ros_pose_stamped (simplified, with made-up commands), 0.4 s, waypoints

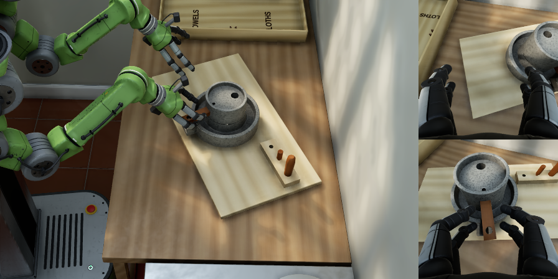R 541 -19 120, 68 19 -71, 27 -96 0, 43, tips 18 -30 147, 18 30 147, -18 30 147, -18 -30 147. L 531 198 148, 65 -1 -76, 0 -100 1, 126, tips 18 74 147, 18 -74 147, -18 -73 147, -18 73 147. Base. Camera 420 -1074 1333, 10 61 -78, 99 -12 3
right_pose: {position: {x: 0.5406, y: -0.0191, z: 0.1205}, orientation: {x: -0.917, y: -0.124, z: -0.375, w: 0.053}}
right_gripper: {position: 0.0434}
right_thumb: {thumb_x: 0.0184, thumb_y: -0.0298, thumb_z: 0.1468}
right_index: {index_x: 0.0184, index_y: 0.0296, index_z: 0.1470}
right_middle: {middle_x: -0.0184, middle_y: 0.0302, middle_z: 0.1470}
right_ring: {ring_x: -0.0184, ring_y: -0.0301, ring_z: 0.1473}
left_pose: {position: {x: 0.5313, y: 0.1976, z: 0.1475}, orientation: {x: 0.938, y: 0.002, z: 0.347, w: 0.004}}
left_gripper: {position: 0.1261}
left_thumb: {thumb_x: 0.0185, thumb_y: 0.0740, thumb_z: 0.1468}
left_index: {index_x: 0.0184, index_y: -0.0738, index_z: 0.1466}
left_middle: {middle_x: -0.0184, middle_y: -0.0733, middle_z: 0.1469}
left_ring: {ring_x: -0.0184, ring_y: 0.0733, ring_z: 0.1470}
base: {forward: 0.0000, left: 0.0000, turn_left: 0.000}

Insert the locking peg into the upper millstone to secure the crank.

right_pose: {position: {x: 0.5522, y: -0.0253, z: 0.1527}, orientation: {x: -0.920, y: -0.105, z: -0.374, w: 0.044}}
right_gripper: {position: 0.0435}
right_thumb: {thumb_x: 0.0184, thumb_y: -0.0299, thumb_z: 0.1468}
right_index: {index_x: 0.0184, index_y: 0.0298, index_z: 0.1470}
right_middle: {middle_x: -0.0184, middle_y: 0.0300, middle_z: 0.1460}
right_ring: {ring_x: -0.0184, ring_y: -0.0297, ring_z: 0.1467}
left_pose: {position: {x: 0.5317, y: 0.1976, z: 0.1473}, orientation: {x: 0.938, y: 0.002, z: 0.347, w: 0.004}}
left_thumb: {thumb_x: 0.0185, thumb_y: 0.0732, thumb_z: 0.1468}
left_index: {index_x: 0.0184, index_y: -0.0740, index_z: 0.1465}
left_middle: {middle_x: -0.0184, middle_y: -0.0736, middle_z: 0.1468}
left_ring: {ring_x: -0.0184, ring_y: 0.0731, ring_z: 0.1471}
base: {forward: 0.0000, left: -0.0001, turn_left: 0.000}
